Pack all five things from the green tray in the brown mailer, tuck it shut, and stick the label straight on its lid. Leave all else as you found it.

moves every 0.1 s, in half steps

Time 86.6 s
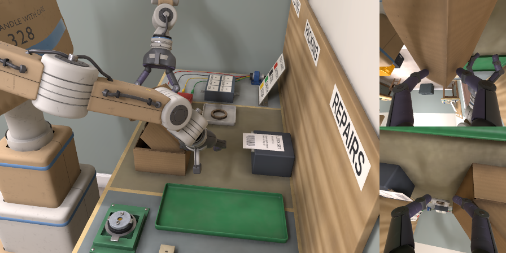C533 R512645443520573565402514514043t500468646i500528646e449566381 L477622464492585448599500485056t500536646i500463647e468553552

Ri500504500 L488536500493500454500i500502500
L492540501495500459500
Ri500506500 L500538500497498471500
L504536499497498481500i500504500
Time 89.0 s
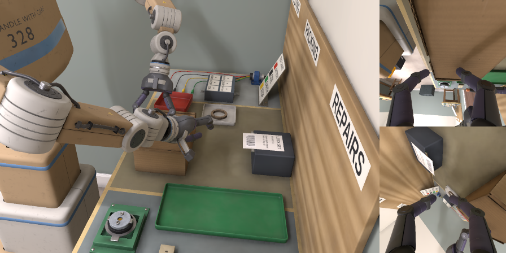C533 R511632446559547566433573508026t500479646i500521647e442568361 L474639466487585449599507486054t500535647i500465646e467564550

R491498519499498471500 L510456548502500486500t500501499
R491500521498498473500 L518452576503500480500
R488500522498498473500 L527448606505500472500
R490500523498498473500 L534444627505500468500
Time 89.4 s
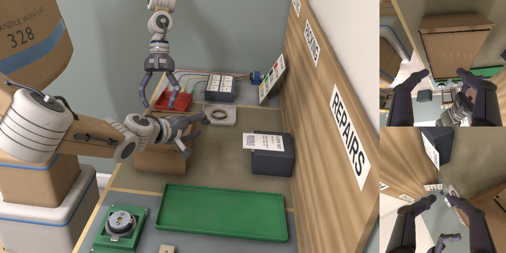C533 R510632450566536566448585506026t500479646i500521647e441574363 L479629483501587451599491486056t500537646i500464647e462557564

R491500517499500480500 L527456604506500475500
L514476553
L502492511
hold
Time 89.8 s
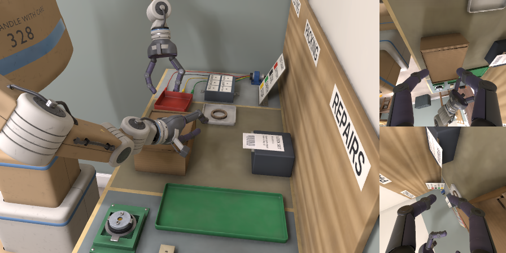C533 R509633452568532566453588506026t500479646i500521647e440578365 L483625494509588453597483486056t500537646i500464647e456552575

L497498495500500500500
hold
hold
R498496502
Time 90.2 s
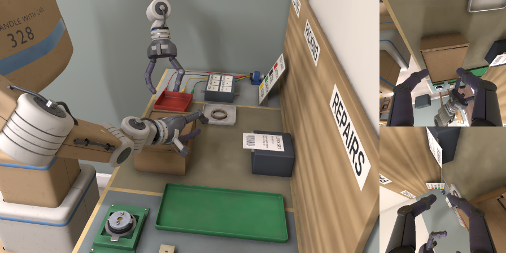C533 R509632452568532566453588506026t500479646i500521647e440578365 L483625494509588453597483486056t500537646i500464647e456552575

hold
R498496500
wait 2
B501500500
B506501500
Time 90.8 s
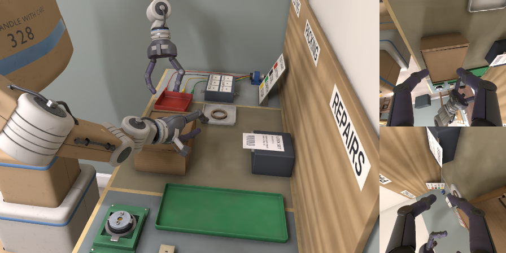C533 R509632452568532566453588506026t500479646i500521647e440578365 L483625494509588453597483486056t500537646i500464647e456552575

B515502500
B525503500
B532503500
B536504500
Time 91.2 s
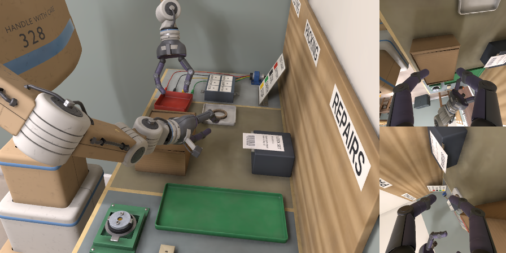C533 R519632452568532566453588506026t500479646i500521647e449578365 L492625493509588453597483486056t500537646i500464647e465552575

B537504500
B533504500
B527503500
B517502500
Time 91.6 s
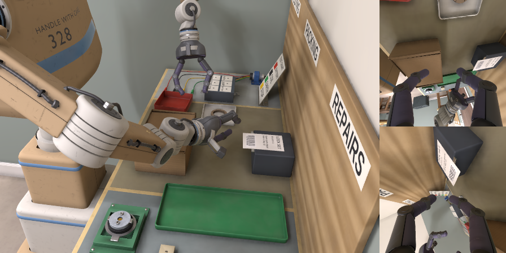C533 R532633452568532566453588506026t500479646i500521647e462577364 L506626493508588453598483486056t500537646i500464647e478552575

hold
hold
hold
hold
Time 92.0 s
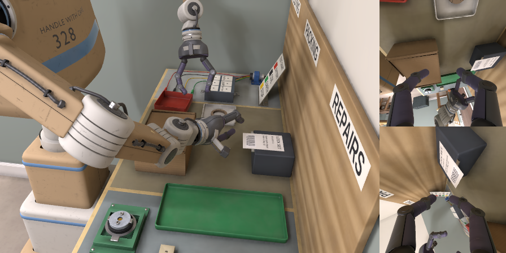C533 R533632452568531566453588506026t500479646i500521647e464577364 L507625493509588453597483486056t500537646i500464647e480552575

hold
R500520498499500492500
R496538497498500486500
R492546499497500481500
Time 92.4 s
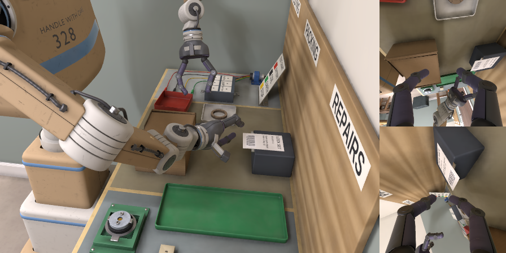C533 R534636452569529566457590505026t500479646i500521647e463582367 L507625493508588453597483486056t500537646i500464647e480552575

R494540499497500479500
R501538504497500479500
R507532507499500482500
R511516508500500486500t500504499i500495498
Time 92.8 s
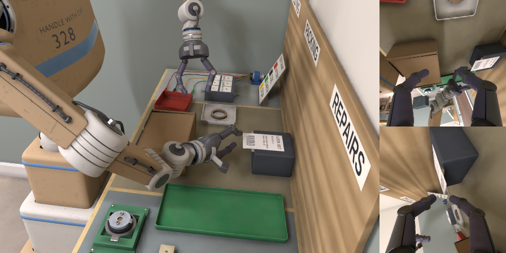C533 R535644453572520566470595503026t500479646i500521647e459592375 L507625493509588453597483486056t500537646i500464647e480552575

R513506506499500492500t500503500i500497500
R517500505499502494500t500503499i500496499
R520500503t500500501i500500501
R519498505500500498500t500502499i500497499
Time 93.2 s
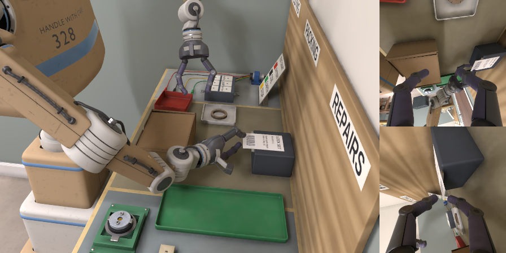C533 R538646454573517566475597503019t500482645i500517646e457595382 L507625493509588453597483486056t500537646i500464647e480552575

R520498503t500499500i500501500
R512498500t500499500i500501500
Ri500502501
Ri500501501
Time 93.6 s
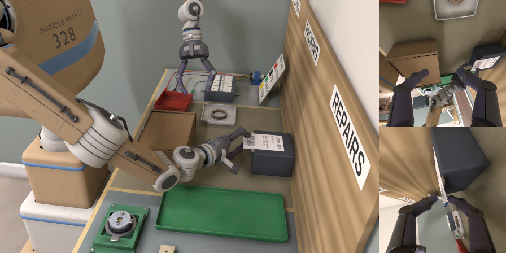C533 R542646455573517566475597503020t500481646i500518646e457595386 L507625493509588453597483486056t500537646i500464647e480552575

Rt500504501i500497501
Ri500496500
Rt500505500i500495500
Rt500506500i500495500
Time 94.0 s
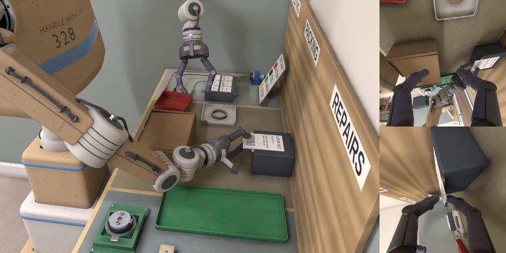C533 R542646455573517566475597503012t500486646i500514647e457595386 L507625493509588453597483486056t500537646i500464647e480552575

Rt500506500i500495500
Rt500505500i500495500
Rt500506500i500495500
Ri500495500
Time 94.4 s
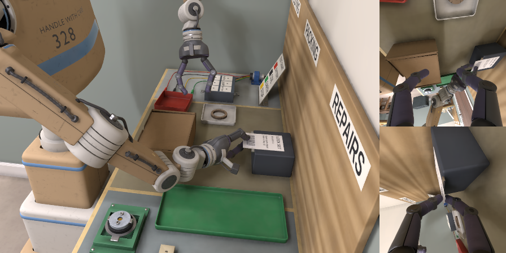C533 R542646455573517566475597503000t500493647i500509647e457595386 L507625493509588453597483486056t500537646i500464647e480552575

Rt500501499i500498499
Rt500504498i500494497
Rt500507496i500489495
Rt500509496i500487494
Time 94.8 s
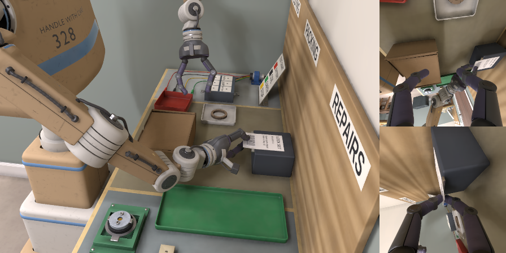C533 R542646455573517566475597503000t500494646i500508646e457595386 L507625493509588453597483486056t500537646i500464647e480552575

hold
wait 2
R497496495
hold
hold
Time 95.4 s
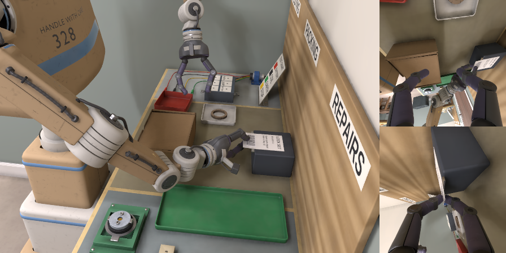C533 R542646455573516566475597503000t500494646i500507646e457595386 L507625493509588453597483486056t500537646i500464647e480552575

R497492495
R497488495
R499484496
R497478495
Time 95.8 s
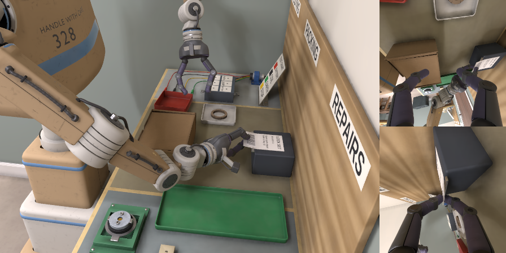C533 R542645455573516566475597503000t500494646i500507646e458594384 L507625493509588453597483486056t500537646i500464647e480552574

R499468496499500496500
R499458496499500494500
R498452500499500494500
R496450499499500492500
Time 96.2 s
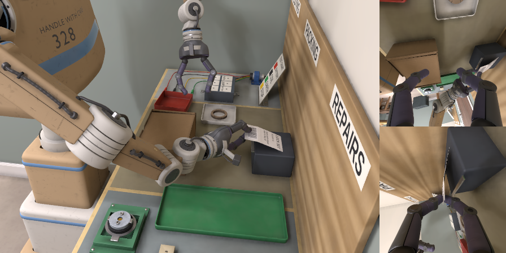C533 R542637454574515566478598502000t500494646i500507646e461590378 L507625493509588453597483486056t500537646i500464647e480552575

R484454501500500490500
R467458501500500490500
R451468504499500492500e504486476
R438476506499498494500
